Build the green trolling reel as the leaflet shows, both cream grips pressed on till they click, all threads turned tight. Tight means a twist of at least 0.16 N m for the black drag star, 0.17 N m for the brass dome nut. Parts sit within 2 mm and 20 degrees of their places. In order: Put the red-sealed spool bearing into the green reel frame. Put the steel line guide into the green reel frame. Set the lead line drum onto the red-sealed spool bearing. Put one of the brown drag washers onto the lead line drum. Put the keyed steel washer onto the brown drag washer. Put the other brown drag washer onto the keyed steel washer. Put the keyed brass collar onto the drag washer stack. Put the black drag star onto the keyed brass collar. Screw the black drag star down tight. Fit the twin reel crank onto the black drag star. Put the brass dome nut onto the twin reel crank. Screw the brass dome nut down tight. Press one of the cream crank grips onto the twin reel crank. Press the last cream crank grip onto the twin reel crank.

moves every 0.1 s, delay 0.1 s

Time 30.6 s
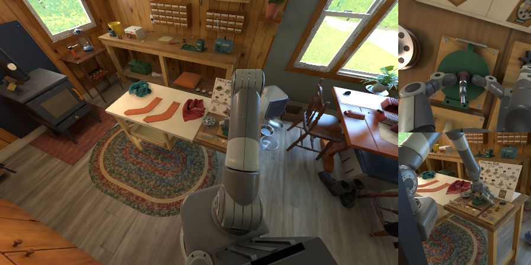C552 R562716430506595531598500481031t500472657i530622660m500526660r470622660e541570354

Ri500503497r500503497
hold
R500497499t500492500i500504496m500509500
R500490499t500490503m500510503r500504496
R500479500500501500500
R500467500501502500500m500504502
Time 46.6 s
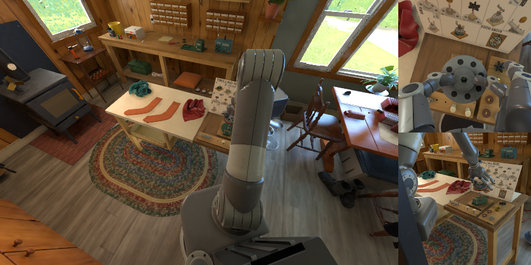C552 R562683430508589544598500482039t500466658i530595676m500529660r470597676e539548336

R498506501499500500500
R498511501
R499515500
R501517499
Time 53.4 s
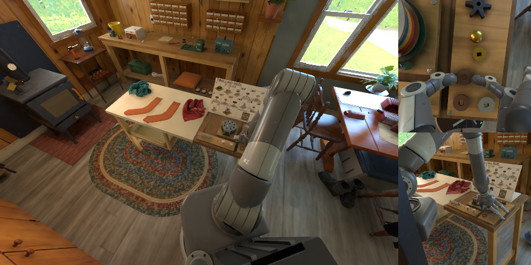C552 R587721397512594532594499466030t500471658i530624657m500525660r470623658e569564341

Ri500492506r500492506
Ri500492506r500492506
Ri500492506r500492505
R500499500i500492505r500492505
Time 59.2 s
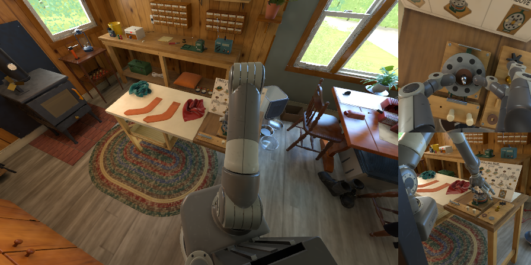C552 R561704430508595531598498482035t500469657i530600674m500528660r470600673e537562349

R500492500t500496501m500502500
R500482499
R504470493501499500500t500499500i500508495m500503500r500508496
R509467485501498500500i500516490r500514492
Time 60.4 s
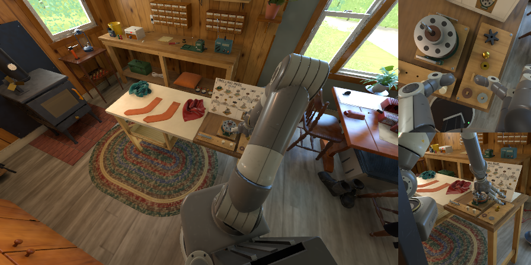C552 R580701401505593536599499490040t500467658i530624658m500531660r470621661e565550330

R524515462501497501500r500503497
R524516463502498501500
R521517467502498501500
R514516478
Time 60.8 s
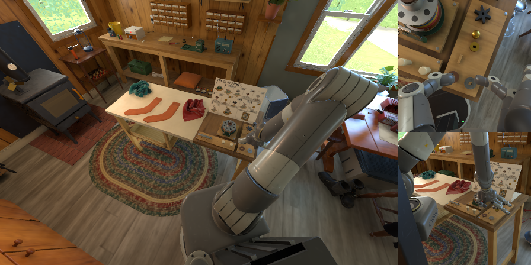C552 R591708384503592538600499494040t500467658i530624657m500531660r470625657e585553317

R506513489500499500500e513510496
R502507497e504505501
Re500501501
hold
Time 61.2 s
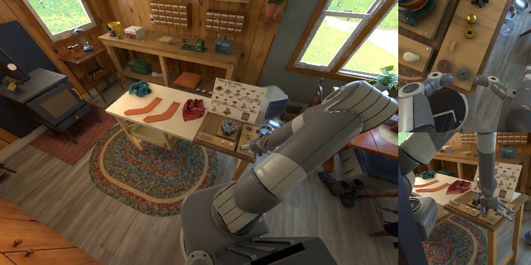C552 R595713378502592539600500496040t500467658i530625657m500531660r470625656e593558313

hold
R499500500
hold
hold
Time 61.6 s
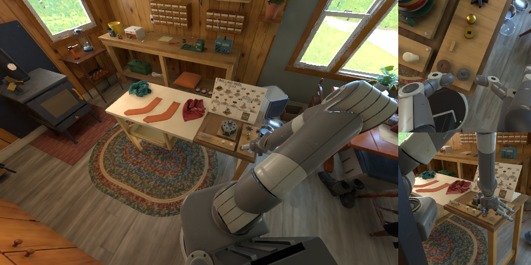C552 R595713378502592539600500495040t500467658i530625657m500531660r470625656e593558313

hold
R500506501
R500513501501500501500
R500517500
R500517500
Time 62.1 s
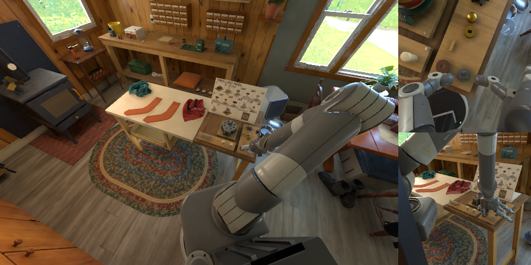C552 R595716378502592539600500495040t500467658i530625657m500531660r470625656e595560314

R499513500
R499508500
R500504499
hold
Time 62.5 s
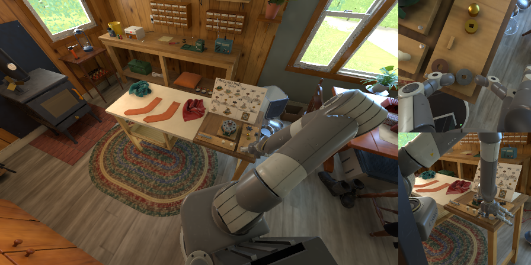C552 R594721378501592540600501495040t500467658i530625657m500531660r470625656e598566316

hold
hold
Rt500506500m500495500
hold
Rm500495500
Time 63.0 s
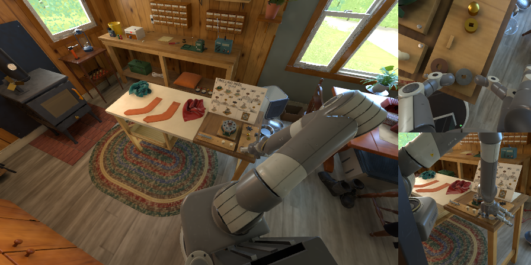C552 R594722378501592540600500495038t500468658i530625657m500530660r470625656e598566316

Rt500503500m500495500
Rt500498500m500499500
Rt500500499i500497503m500496498r500497503
Rt500501498i500493506m500495497r500493506
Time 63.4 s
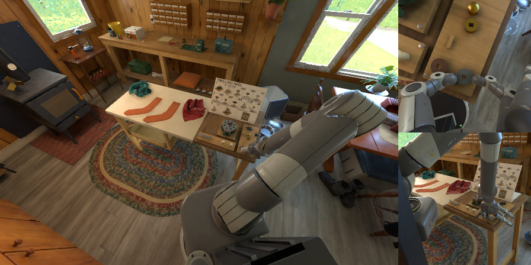C552 R594722378501592540600500495031t500471658i530625657m500525661r470625657e598566316

Rt500503499i500493506m500494498r500493506
Ri500492506m500495499r500492506
Ri500492506r500492506
Ri500492506r500492506
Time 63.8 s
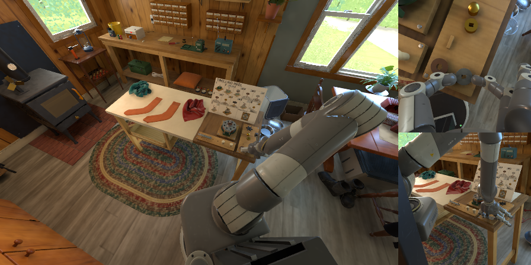C552 R594722378501592540600500495030t500471658i530616664m500524660r470616664e598566316

Ri500492505r500492505
Ri500494504r500492505
R500498500
R500494500i500495503r500494503
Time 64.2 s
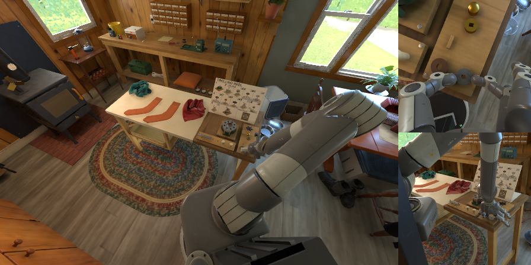C552 R594721378501592540600501495030t500471658i530607670m500524660r470607670e598566316

R498489503t500503498i500497502
R495485508500501500500r500496502
R489480516500504500500
R483476527500506500500
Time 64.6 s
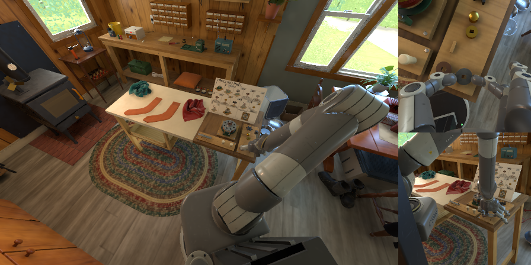C552 R593716380502592540600501494030t500471658i530604672m500524660r470601673e595562316

R478474534500507500500
R477474537499507499500
R477476536499506499500
R478478533500506500500
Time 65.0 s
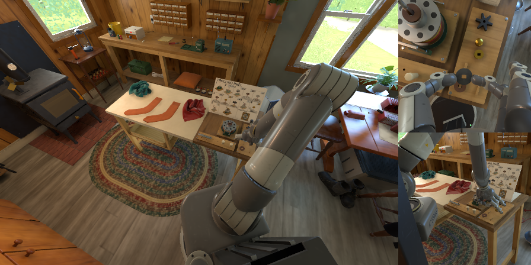C552 R583705395506592539599500484030t500471658i530604672m500524660r470600674e577553325

R480479531500506500500
R480479531500506500500
R479479532500506499500
R478480533500506499500e452498512
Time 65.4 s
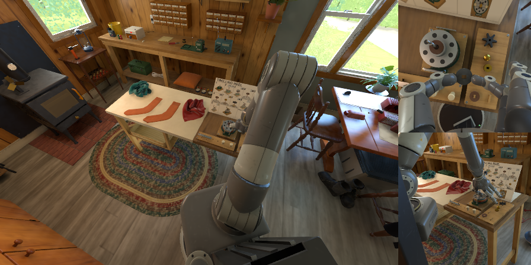C552 R574696409509592538597501474030t500471658i530604672m500524660r470600674e555548332

R477480535500506499500e457501510
R479485534500507499500e457506513
R478493534500508500500
R483502526500506500500
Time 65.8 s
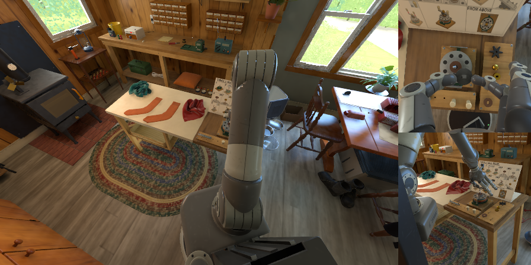C552 R564688426514592537593501463030t500471658i530604672m500524660r470600674e532550340

R492509512500503499500
R499509503
R500504500501501500500
hold
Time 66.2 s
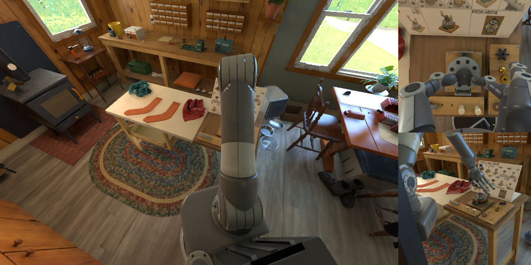C552 R561691430515592536592500460030t500471658i530604672m500524660r470600674e527554343

hold
hold
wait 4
R500503500499499500500
R500506499499498500500
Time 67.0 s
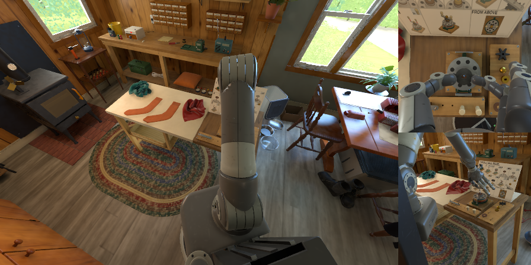C552 R561691429515592537591501460030t500471658i530604672m500524660r470600674e528554343

R500509499
R500510500
R499511500
R500510500
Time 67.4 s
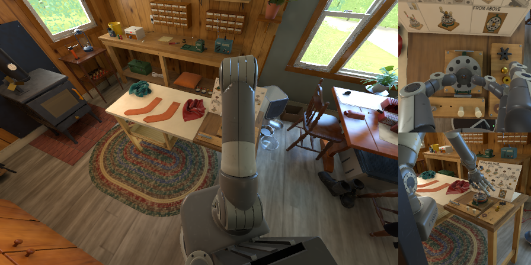C552 R561695429515592536592500461030t500471658i530604672m500524660r470600674e529556344

R500510500
R500510500
R500511500
R500510500
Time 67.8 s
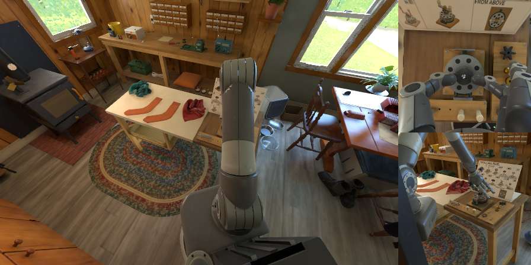C552 R561700429515592536592500461030t500471658i530604672m500524660r470600674e530558347

R500508500
R500506500
R500503500
hold
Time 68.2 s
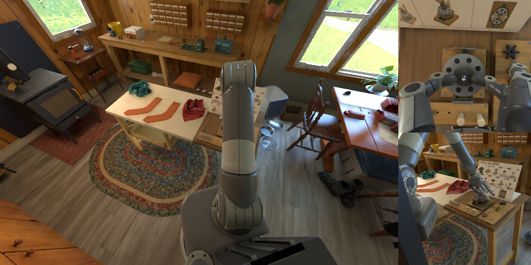C552 R561703429515592536592500461030t500471658i530604672m500524660r470600674e530561348

hold
Rt500502499m500496498
Rt500501500m500499499
Rt500499500m500501500
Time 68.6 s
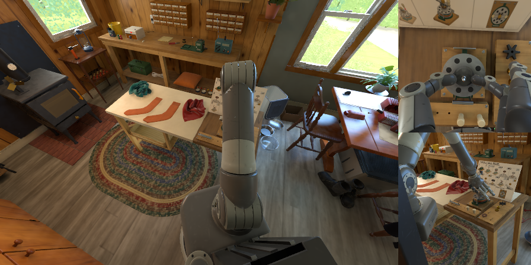C552 R561704429515592536592500461030t500471658i530604672m500524660r470600674e531561349

Rt500498500m500502500
Rt500496500m500504500
Rt500498500i500509494m500504500r500511494
Ri500513491r500516490
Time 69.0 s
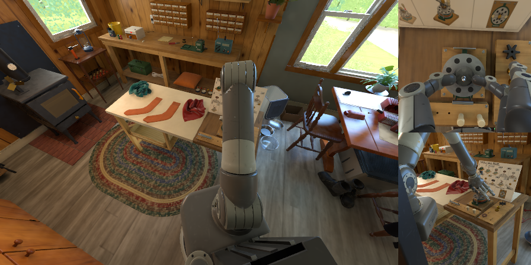C552 R561704429515592536592501461033t500469658i530604672m500526660r470600674e531561349

Rt500501500i500516488r500516489
Ri500512490r500513490
Ri500508493r500509493
Rr500506495
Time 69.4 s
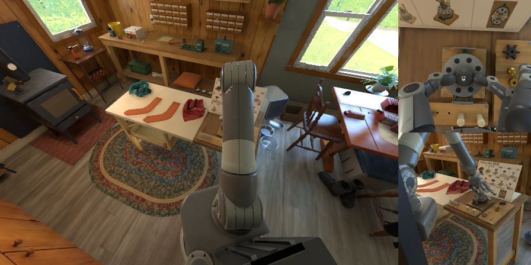C552 R561704429515592536592500461036t500469658i530620661m500529660r470618662e531561349

Ri500503498
hold
R500499500t500498500m500502500r500501499
R500493500
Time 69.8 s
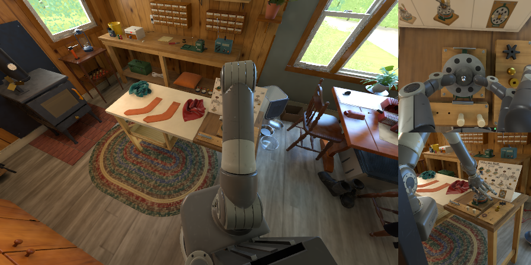C552 R561704429515592536592500461036t500469658i530625656m500529660r470624658e531561349

R500485499
R501473497500503500500
R503468492499506500500
R508482478499507499500
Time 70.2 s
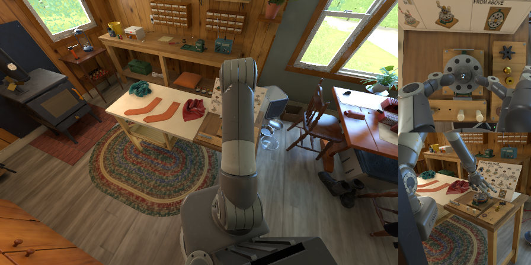C552 R561697429515592536591501460039t500468658i530625657m500530660r470624657e528557345

R514502465500508499500
R518515459500509500500
R519518459500509500500
R517519459499508500500
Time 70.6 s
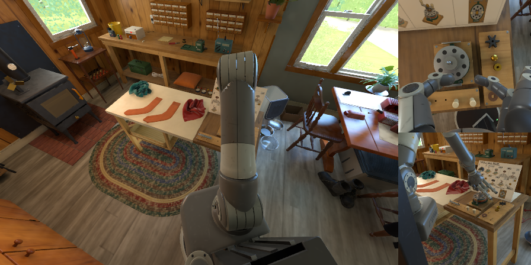C552 R567695416520592534586500449040t500468658i530625657m500531660r470624657e527551340

R517519459499508500500
R517519459500508500500
R517519459500507500500
R515519463500507500500
